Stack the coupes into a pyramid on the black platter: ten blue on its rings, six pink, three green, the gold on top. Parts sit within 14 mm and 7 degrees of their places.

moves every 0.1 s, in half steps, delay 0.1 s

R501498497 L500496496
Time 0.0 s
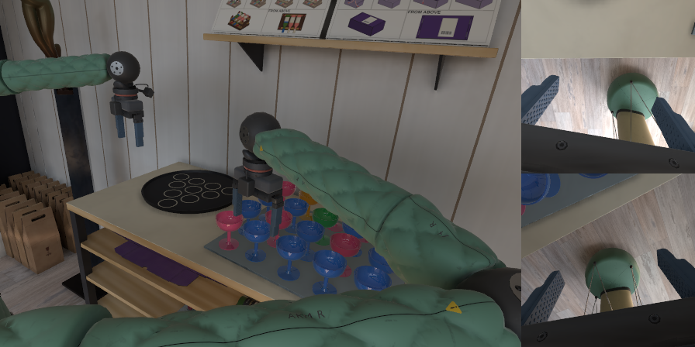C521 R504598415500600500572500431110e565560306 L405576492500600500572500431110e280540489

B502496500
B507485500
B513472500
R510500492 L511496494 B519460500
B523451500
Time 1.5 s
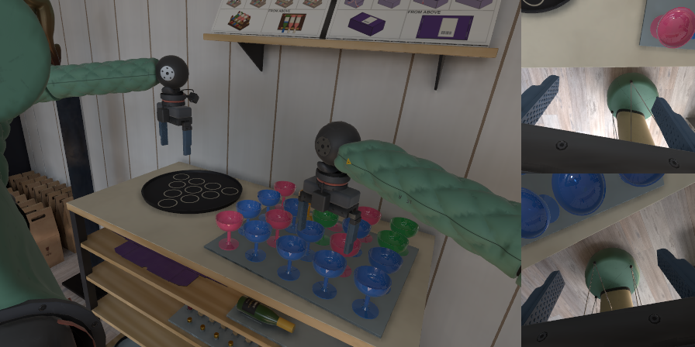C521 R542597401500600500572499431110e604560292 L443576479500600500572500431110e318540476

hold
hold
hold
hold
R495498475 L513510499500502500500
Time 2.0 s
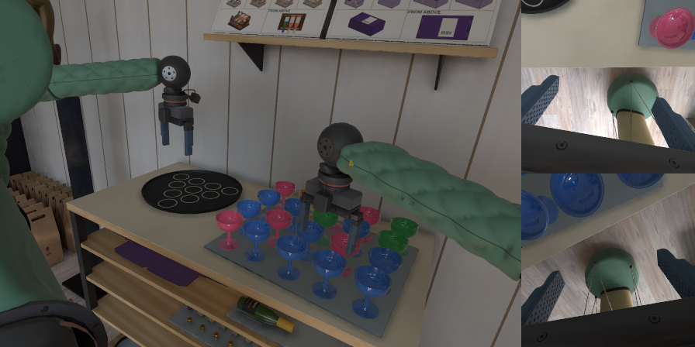C521 R542598401500600500572500431110e604560293 L443576479500600500572500431110e318540476

R492498448 L532524505500504500500
R489498417 L555540509500506500500
R482496398 L570552511500510500500
R480496390e501502415 L576558513502512499500e578486530
R478496389e497500412 L577560515502514499500e583488530
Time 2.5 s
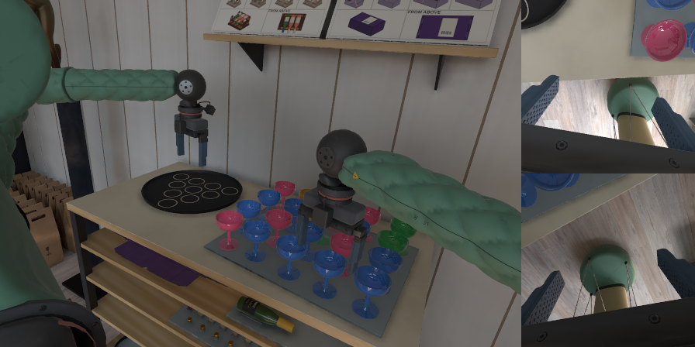C521 R539598377500600500572500430110e605560274 L460589483500600500566500425110e332537481

R478496393e496504413 L576560518502516499500e586490528
R478496398e492506415 L577564519500516500500e591494528
R484498422e491504434 L576562518500514500500e590498526
R490498444 L579562518502516499500
R493498472 L579562518501516497500
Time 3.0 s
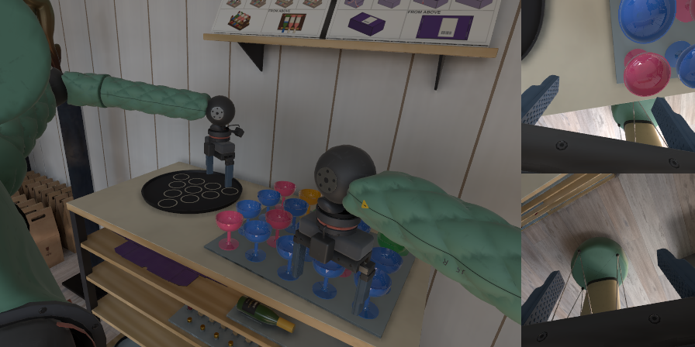C521 R535598358500600500572500431110e603560254 L478605488499600500556500417110e352536488

L578562517501514497500
L570556516502512499500e591514516
L565552514502510499500e585514513
L549538510500506500500e567512509
L532526505499504498500e551512506
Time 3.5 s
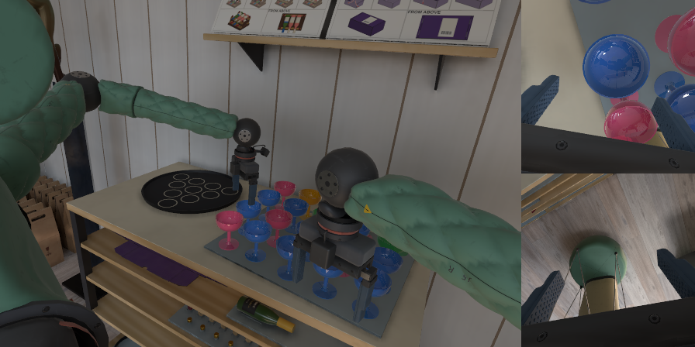C521 R535598357500600500572500430110e603560253 L497620492499600500547500412110e372540492

L515508503
hold
L497496499502500499500
R499498498 L497498499
hold
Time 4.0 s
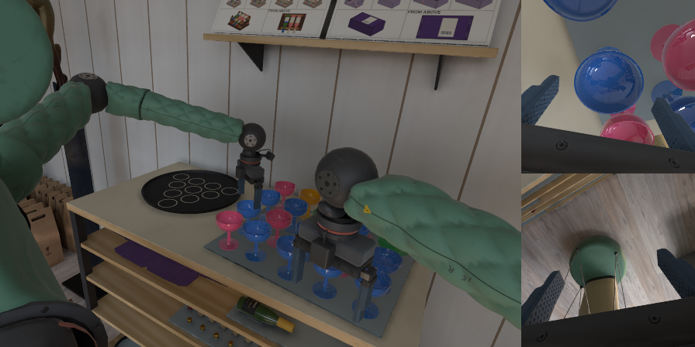C521 R535598357500600500572500431110e603560253 L499621493500600500546500411110e374540492

hold
hold
R496496497 L498494496
R496494497
hold
hold
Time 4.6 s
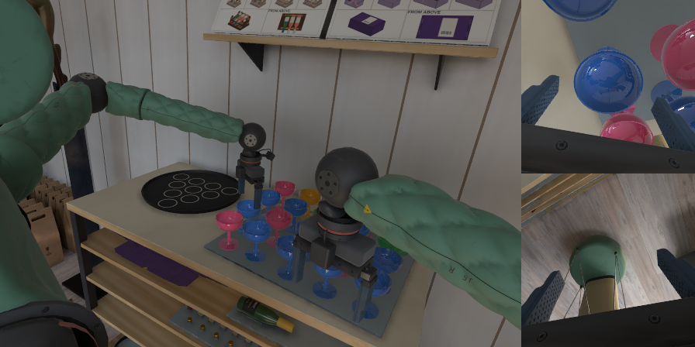C521 R534597356500600500572500431110e603560253 L499621493500600500546500411110e374540492

hold
L499510498500500500496
L500524500
L498536501
L497538499500500500496
L499530498
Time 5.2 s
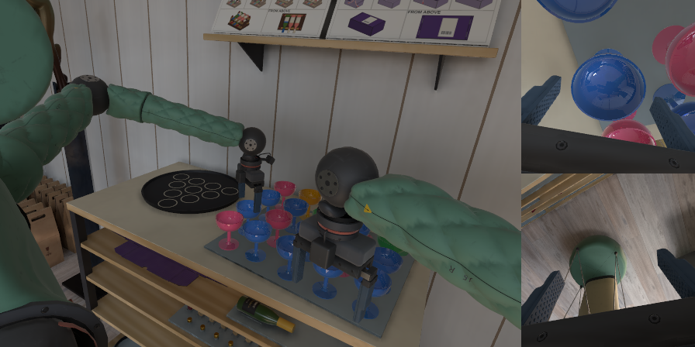C521 R535597356500600500572500431110e603560253 L499628493500600500546500411102e375543493

L499516498500500500496
L499506498
L499500498500500500496
hold
L497496499500500500496
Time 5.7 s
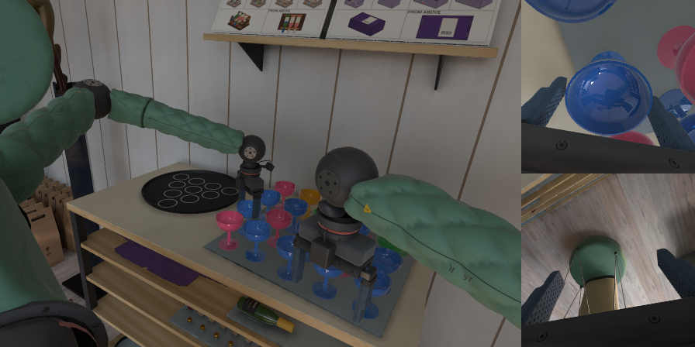C521 R534597356500600500572500431110e603560253 L499631493500600500546500411094e376544493

hold
L499496498502500499496
L499496498
L499496498500500500496
L497492499
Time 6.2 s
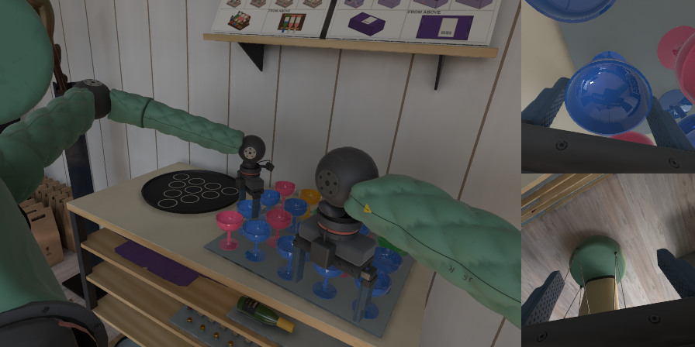C521 R535597356500600500572500431110e603560253 L499631493500600500546500411088e376544493

L497488499e513496499
L493478504e506492499
L489470513e502494499
L473466533500498500500e486498499
L457468555500496500500e470502499
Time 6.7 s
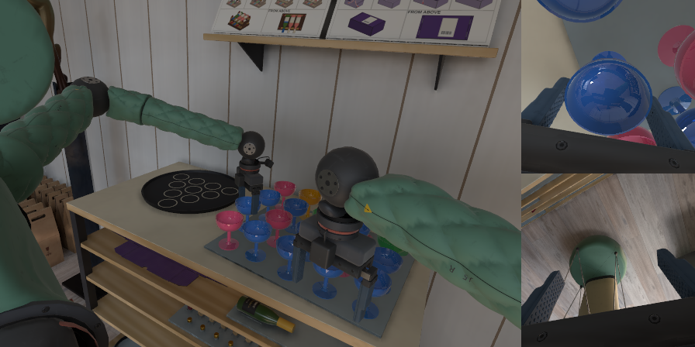C521 R535597356500600500572500431110e603560253 L496626496500600500546500411088e372542492

L443476575500494500500e458508498
L437484585500492500500e458512498
L435490589500492500500e460514497
L436494588500492500500e467514498
L435498589502492499500e471514498
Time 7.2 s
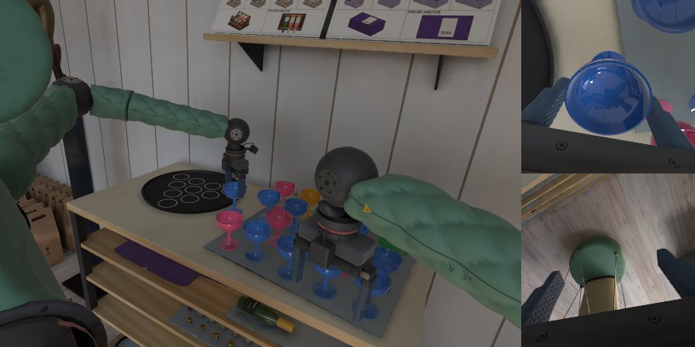C521 R534597357500600500572500430110e603560253 L480622518500600499552499415088e358544491

L435498589503490501500e474516498
L435498589501490502500e478516498
L435498586500490500500e486512499
L435500586500490500500e491514500
L435498589503490501500e494514501
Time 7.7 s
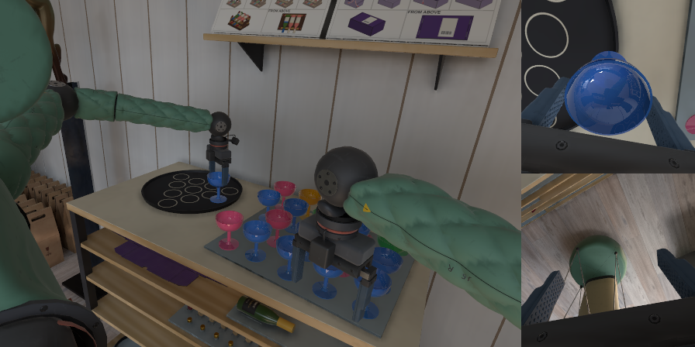C521 R534597357500600500572500431110e603560253 L465623540500600499559499419088e348548489

L437498585503490501500e502514504
L437500585502490499500e507512505
L436500588500490500500e508510502
L437498585501490502500e514510504
L435498586501490502500e519510505
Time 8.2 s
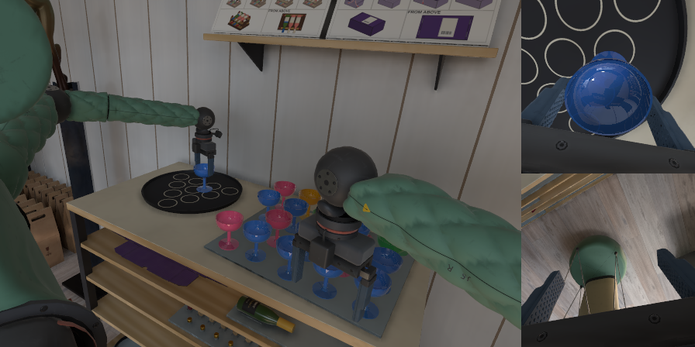C521 R534597357500600500572500431110e603560253 L446624566500600499567500425088e345550489

L438498587502490499500e524510507
L438498587502490499500e533510509
L436498588503492501500e542514514
L435498586501492502500e548516512
L435500586501492502500e558516514
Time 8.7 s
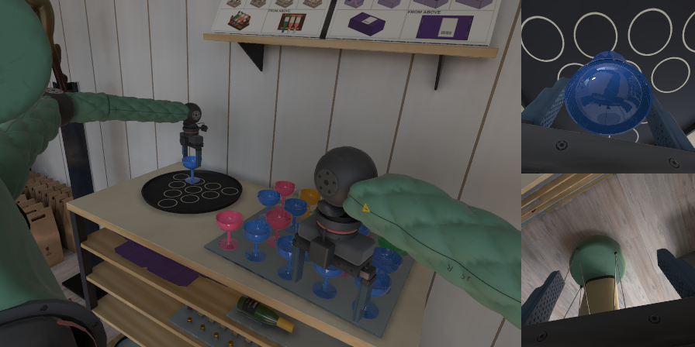C521 R534597357500600500572500431110e603560253 L428625590500600499573499431088e350553490

L440498581503492501500
L445496574503494501500
R500498496 L457496558
L472498536500498500500
L486496517
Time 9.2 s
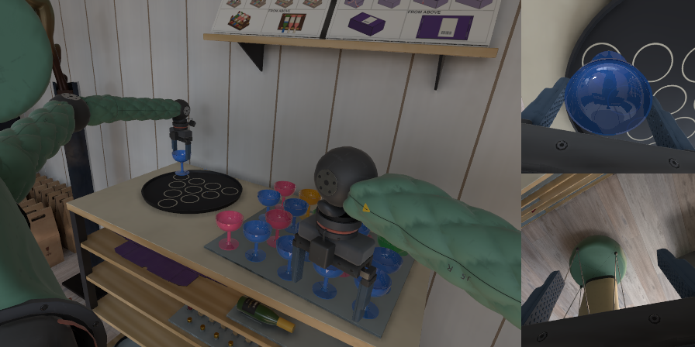C521 R534597357500600500572500431110e603560252 L416626607500600500576500435088e360557493

hold
hold
hold
hold
hold
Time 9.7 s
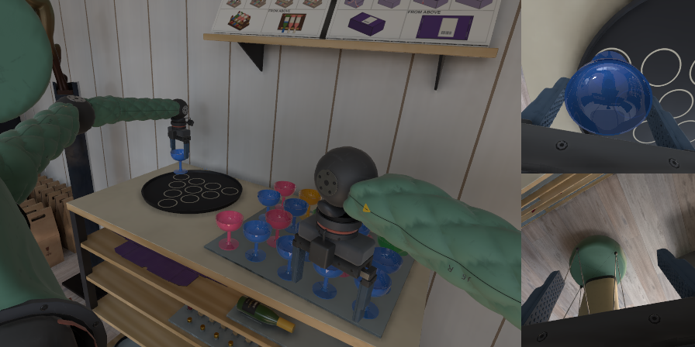C521 R534597357500600500572500431110e603560252 L415626608500600500576499435088e361557493

L502496495
L503494494
hold
hold
hold
L498506496
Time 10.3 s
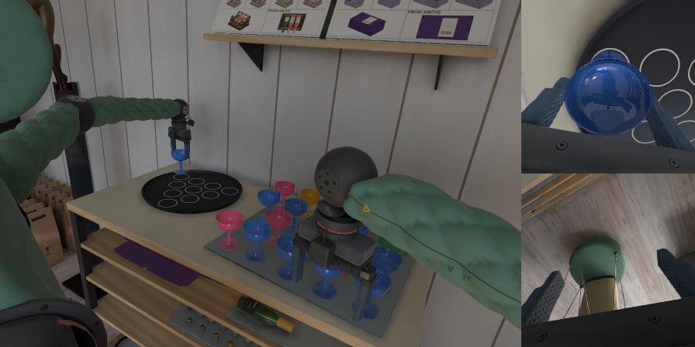C521 R534597357500600500572500431110e603560252 L415625608500600500576499435088e361557493

L497516495
L497522495503500501500
L497520495
L497512495e528508505
L500504496e532506505
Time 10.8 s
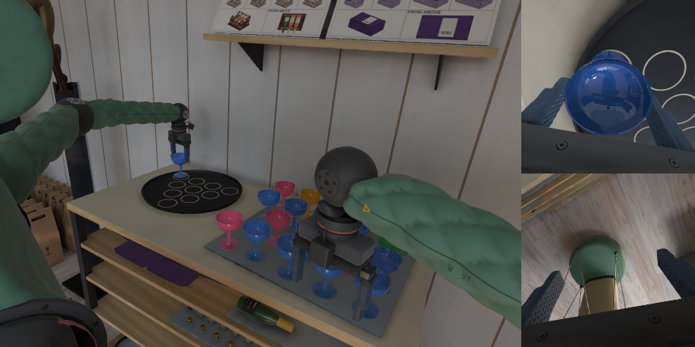C521 R534597357500600500572500431110e603560252 L415631608500600500576500435088e360559493

hold
L500498496
hold
hold
L500498496500500500520
hold
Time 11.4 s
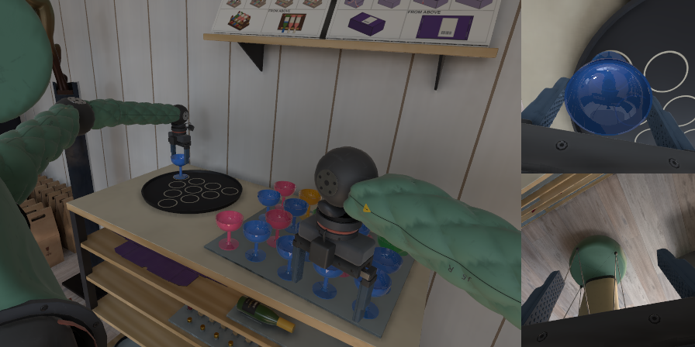C521 R534597357500600500572500431110e603560252 L415631608500600501576501435088e360558493

hold
hold
L497482495
L497460495
L506438490
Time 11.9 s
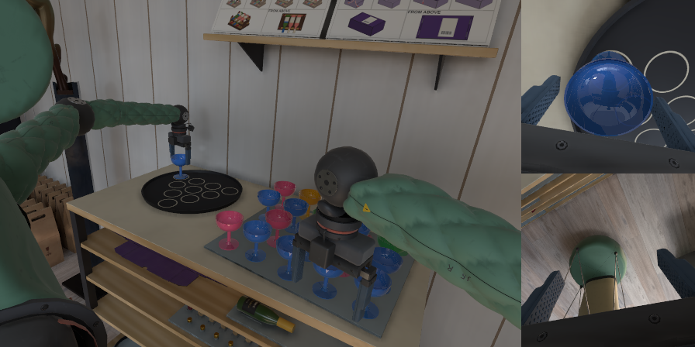C521 R534597357500600500572500431110e603560252 L415629608500600501576501435108e359557493

L519422480
L537428464500504500500
L559456442500506500500e506478499
L577482428498510501500e511484499
L581496423498510501500e514492501
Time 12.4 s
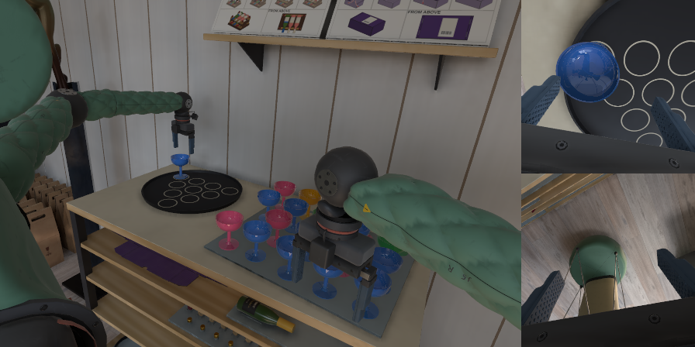C521 R534597356500600500572500430110e603560252 L425616599500600501574501433108e355550491

L582502421500512500500e515496503
L582502421499512498500e520494503
L580500422499512498500
L583498422499514498500
L581500423500514500500
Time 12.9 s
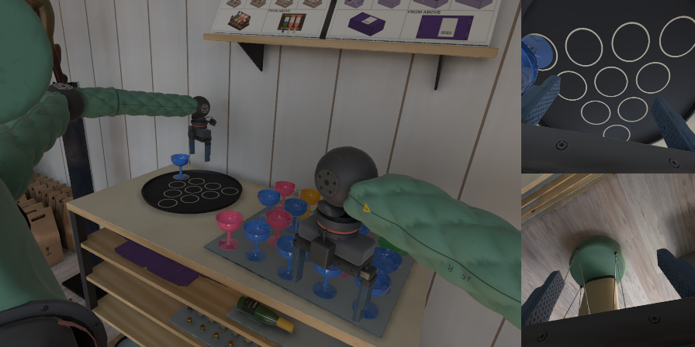C521 R534597357500600500572500431110e603560253 L446617579500600501566501425108e355548491

L583502422500514500500e546496509
L583502422500514500500e550490507
L582500421497514499500e552496508
L578500423497514499500e554496507
L581500423500516500500
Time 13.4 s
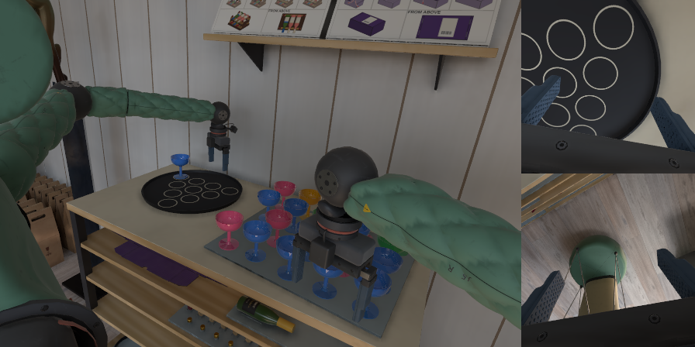C521 R534597357500600500572500430110e603560253 L469619560500600500556500417108e363546492

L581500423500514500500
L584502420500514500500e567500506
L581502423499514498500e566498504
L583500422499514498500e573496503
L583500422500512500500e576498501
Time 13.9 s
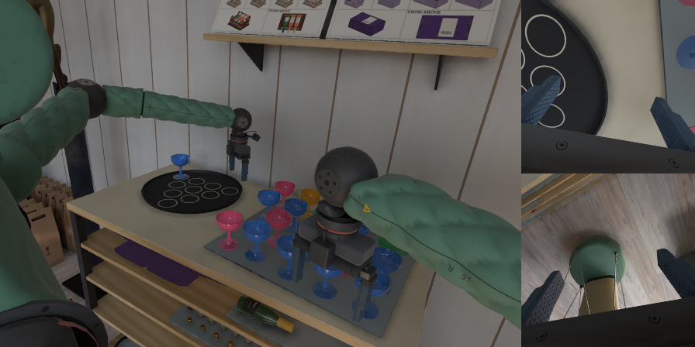C521 R534597357500600500572500431110e603560253 L493620538500600500543500410108e375543493

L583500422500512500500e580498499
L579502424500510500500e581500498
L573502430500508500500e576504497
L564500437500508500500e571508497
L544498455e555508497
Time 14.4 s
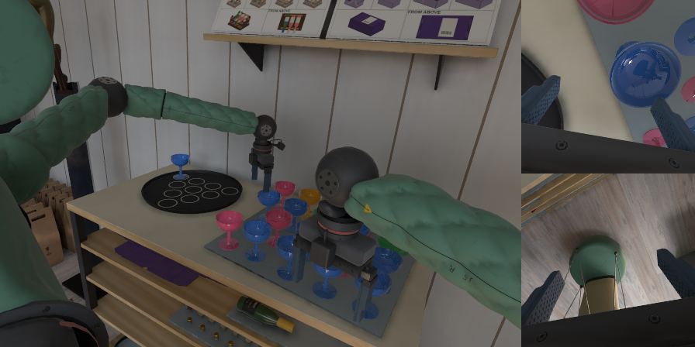C521 R535597356500600500572500431110e603560253 L512621521499600500535500406108e391542492

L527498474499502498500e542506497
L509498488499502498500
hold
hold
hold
